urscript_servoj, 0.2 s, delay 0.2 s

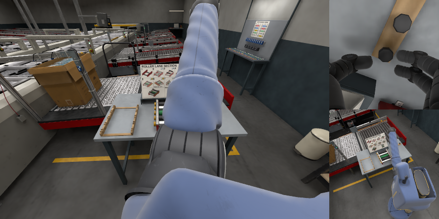R joints -6 120 -93 76 12 43 -34, 55 -1129 55, 0 1 -100, -66 75 1, 39, tips 0 -32 159, 15 30 160, -15 30 160. Torso joints 674. Base. Head -74 37. Camera 75 -95 654, 22 -77 -60, -96 -28 0
servoj([-0.1072, 2.0882, -1.6185, 1.3268, 0.2092, 0.7578, -0.5963])
rq_move(189)
set_thumb([0.000, -0.032, 0.159])
set_index([0.015, 0.030, 0.160])
set_middle([-0.015, 0.030, 0.160])
set_torso([0.674])
set_base([0.000, 0.000, 0.0000])
set_head([-1.2883, 0.6398])

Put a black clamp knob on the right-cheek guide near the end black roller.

servoj([-0.1185, 2.0579, -1.6120, 1.3059, 0.2033, 0.7473, -0.6061])
rq_move(198)
set_thumb([0.000, -0.029, 0.157])
set_index([0.015, 0.027, 0.159])
set_middle([-0.015, 0.028, 0.159])
set_base([0.000, 0.000, -0.0002])
set_head([-1.2872, 0.6400])
